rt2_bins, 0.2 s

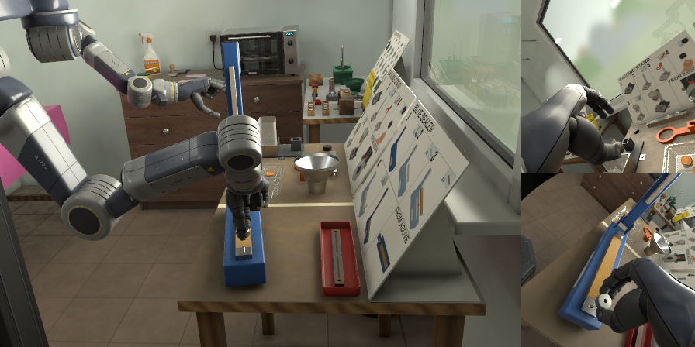R 494 -188 116, 0 0 -100, 4 100 0, 18, tips 16 29 124, 24 62 125, 6 63 125, -10 43 56, -22 42 51. L 459 377 220, 68 17 -71, -69 -17 -70, 47, tips 15 -16 124, 23 -77 126, 6 -78 126, -10 -40 66, -22 -39 59. Base. Camera 511 -1008 554, 3 93 -37, 100 -6 -7

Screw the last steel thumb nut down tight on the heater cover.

0 127 129 118 127 128 130 247 128 128 128 128 128 128 128 128 128 128 128 128 128 128 128 128 128 128 128 128 128 132 128 128 128 128 128 128 128 128 128 128 128 128 128 128 128 128 128 128
